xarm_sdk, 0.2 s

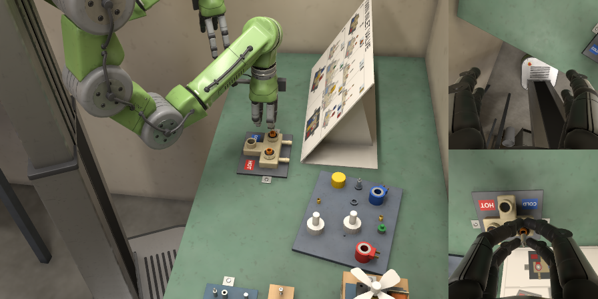R 407 -69 90, 0 0 -100, 44 90 0, 0, tips 18 -5 146, 18 8 146, -18 11 147, -18 -11 147. L 349 206 190, 0 0 -100, 0 -100 0, 126, tips 18 74 147, 18 -74 147, -18 -74 147, -18 74 147. Base. Camera 136 -987 908, 12 72 -69, 96 -25 -9
right.set_servo_cartesian([407.4, -69.1, 89.5, -179.9, -0.1, 154.1])
right.set_gripper_position(0)
right.move_thumb(18.4, -5.1, 146.4)
right.move_index(18.4, 8.0, 145.9)
right.move_middle(-18.4, 11.0, 146.9)
right.move_ring(-18.4, -10.9, 146.9)
left.set_servo_cartesian([348.8, 206.1, 190.1, -180.0, 0.1, 0.0])
left.set_gripper_position(850)
left.move_thumb(18.4, 74.0, 146.6)
left.move_index(18.4, -74.1, 146.5)
left.move_middle(-18.4, -74.1, 146.5)
left.move_ring(-18.4, 74.1, 146.5)
base.move(0.0, 0.0, 0.0)

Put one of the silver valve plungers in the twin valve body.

right.set_servo_cartesian([407.1, -69.4, 76.0, -180.0, -0.1, 154.1])
right.set_gripper_position(2)
right.move_thumb(18.4, -2.9, 145.5)
right.move_index(18.4, 4.5, 144.3)
right.move_middle(-18.4, 4.9, 144.8)
right.move_ring(-18.4, -4.9, 144.8)
left.set_servo_cartesian([349.0, 205.9, 190.0, -179.9, 0.2, 0.0])
